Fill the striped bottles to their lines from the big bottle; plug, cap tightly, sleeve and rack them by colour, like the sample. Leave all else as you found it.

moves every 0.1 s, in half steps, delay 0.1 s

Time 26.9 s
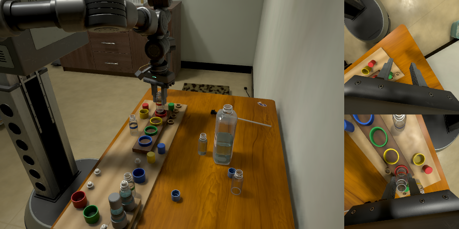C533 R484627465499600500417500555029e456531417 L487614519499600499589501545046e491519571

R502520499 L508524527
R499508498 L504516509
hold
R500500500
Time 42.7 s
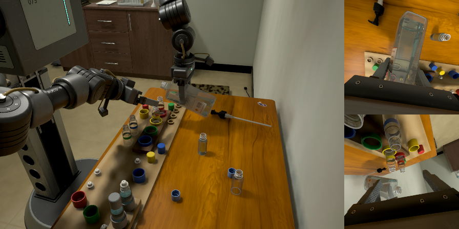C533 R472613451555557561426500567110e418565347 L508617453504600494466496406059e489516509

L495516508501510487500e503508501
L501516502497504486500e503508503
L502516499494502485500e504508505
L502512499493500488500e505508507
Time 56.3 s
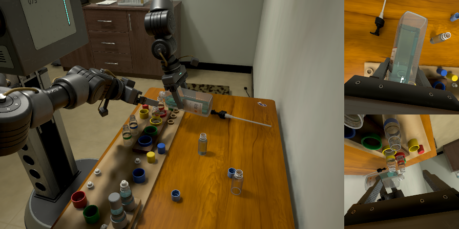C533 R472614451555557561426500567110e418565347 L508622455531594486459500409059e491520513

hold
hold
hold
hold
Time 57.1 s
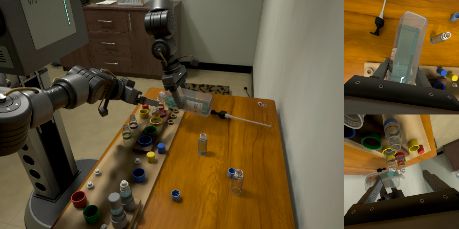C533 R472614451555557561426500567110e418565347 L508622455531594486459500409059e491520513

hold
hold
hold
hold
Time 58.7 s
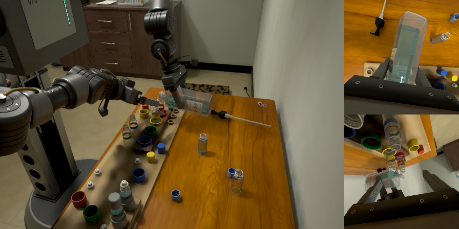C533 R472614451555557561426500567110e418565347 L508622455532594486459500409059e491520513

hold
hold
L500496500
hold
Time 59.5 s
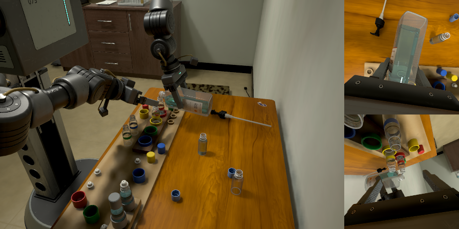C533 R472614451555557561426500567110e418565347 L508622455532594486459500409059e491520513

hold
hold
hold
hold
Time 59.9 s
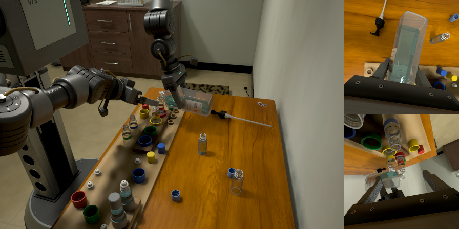C533 R472614451555557561426500567110e418565347 L508622455532594486459500409059e491520513

hold
hold
L500498500497500499500
hold
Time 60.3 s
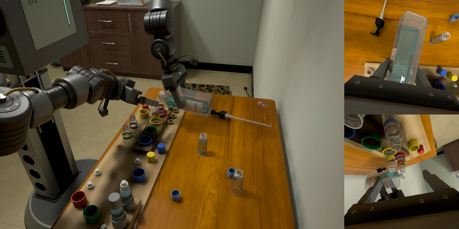C533 R472614451555557561426500567110e418565347 L508622455532594486459500409059e491520513

hold
hold
hold
hold
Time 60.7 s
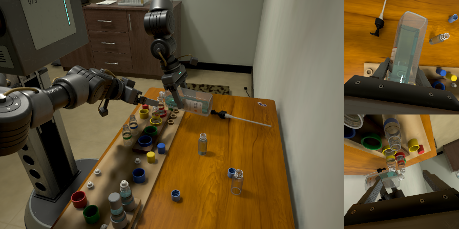C533 R472614451555557561426500567110e417565347 L508622455533593485459500409059e491520514

hold
hold
hold
L498496501
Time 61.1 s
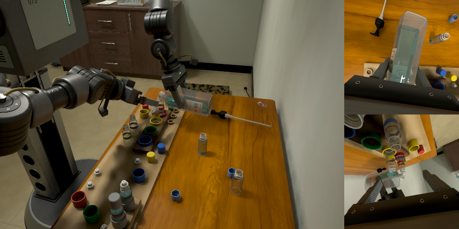C533 R472614451555557561426500567110e417565347 L508622455533593485459500409059e491520514

hold
hold
hold
hold
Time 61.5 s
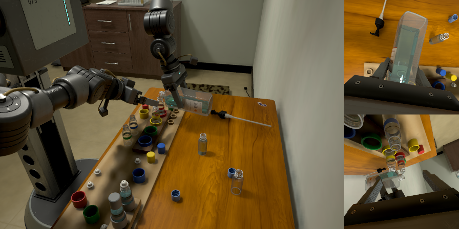C533 R472614451555557561426500567110e418565347 L508622455533593485459500409059e491520514

hold
hold
hold
hold
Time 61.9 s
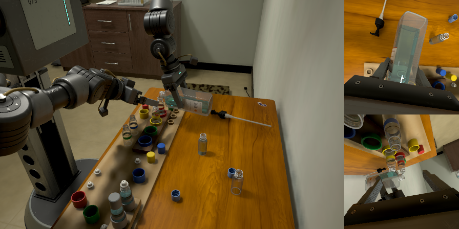C533 R472614451555557561426500567110e418565347 L508622455533593485459500409059e491520514

hold
hold
hold
hold
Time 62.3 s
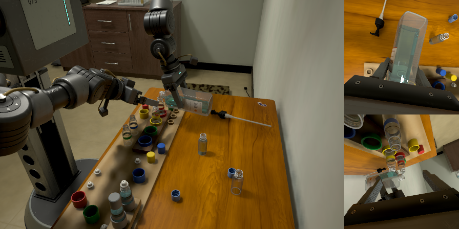C533 R472614451555557561426500567110e418565347 L508622455533593485459500409059e491520514

hold
hold
hold
hold
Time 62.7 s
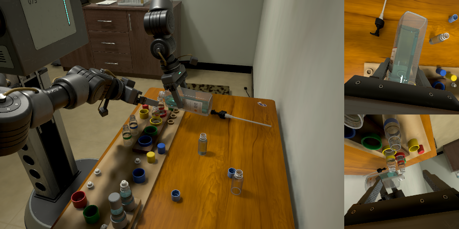C533 R472614451555557561426500567110e418565347 L508622455533593485459500409059e491520514

hold
hold
L500498500499500498500
hold
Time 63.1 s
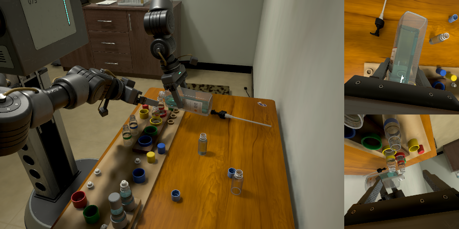C533 R472614451555557561426500567110e418565347 L508622455533593485459500409059e491520514

hold
hold
hold
hold
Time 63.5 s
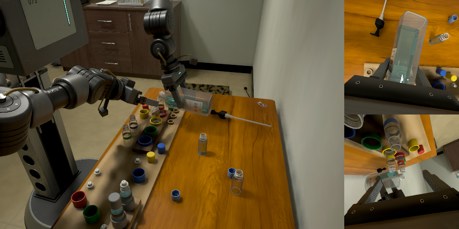C533 R472614451555557561426500567110e418565347 L508622455533593485459500409059e491520514

hold
hold
hold
hold
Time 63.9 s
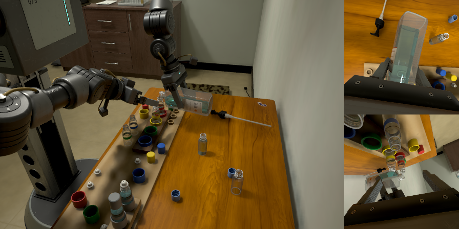C533 R472614451555557561426500567110e418565347 L508622455533593485459500409059e491520514

hold
hold
hold
hold
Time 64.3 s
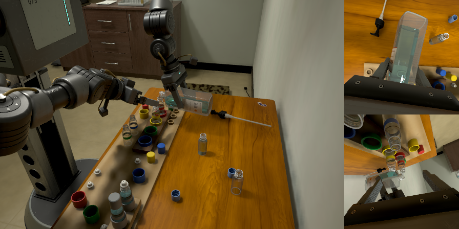C533 R472614451555557561426500567110e418565347 L508622455533593485459500409059e491520514

hold
hold
hold
hold
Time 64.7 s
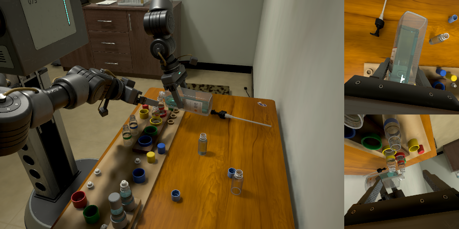C533 R472614451555557561426500567110e418565347 L508622455533593485459500409059e491520514

hold
hold
hold
hold
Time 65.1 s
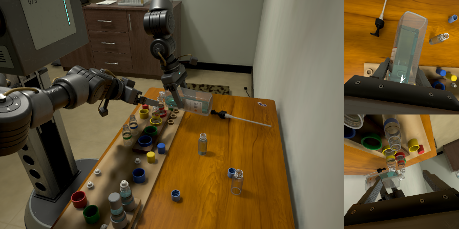C533 R472614451555557561426500567110e418565347 L508622455533593485459500409059e491520514

hold
hold
hold
hold
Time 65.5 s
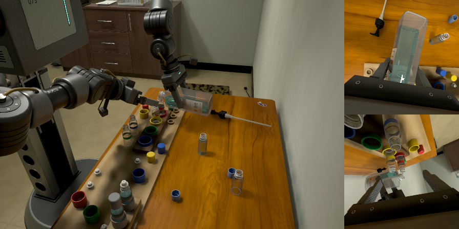C533 R472614451555557561426500567110e418565347 L508622455533593485459500409059e491520514

hold
hold
hold
hold
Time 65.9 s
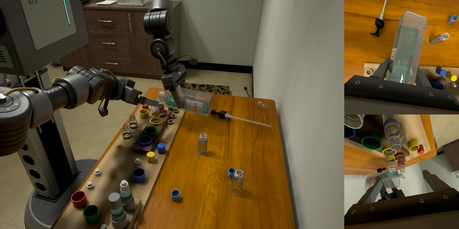C533 R472614451555557561426500567110e418565347 L508622455533593485459500409059e491520514

hold
hold
hold
L498496501499500498500
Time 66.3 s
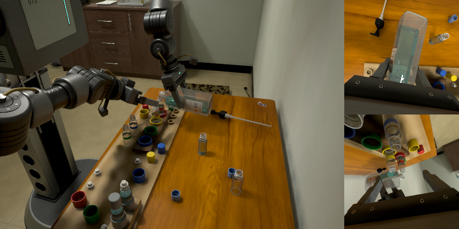C533 R472614451555557561426500567110e418565347 L508622455533593485459500409059e491520514

hold
hold
hold
hold
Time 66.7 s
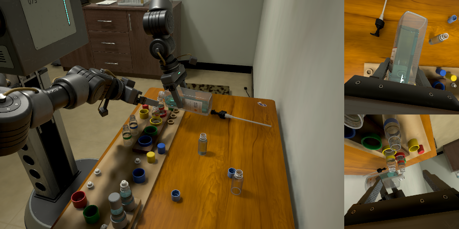C533 R472614451555557561426500567110e418565347 L508621455534593485459500409059e491520514

hold
hold
L500498500
hold
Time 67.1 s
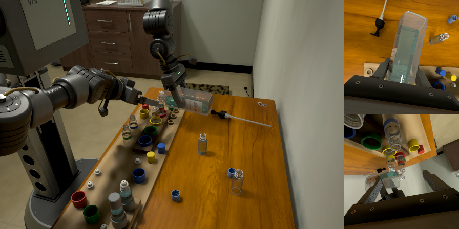C533 R472614451555557561426500567110e418565347 L508621455534593485459500409059e491520514

hold
L498500501501500502500
L498504501502500506500
L498504501505500507500
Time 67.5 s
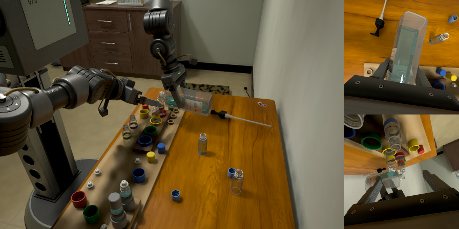C533 R472614451555557561426500567110e418565347 L508622455533593485459500409059e491520514

L500504500504500505500
L500502500502500506500
L498500501502500506500
L498496501502500506500
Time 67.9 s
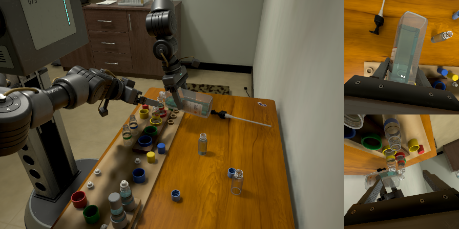C533 R472614451555557561426500567110e418565347 L508623455528595487459500409059e491521513

hold
L500496500
L500496500500500500500
hold
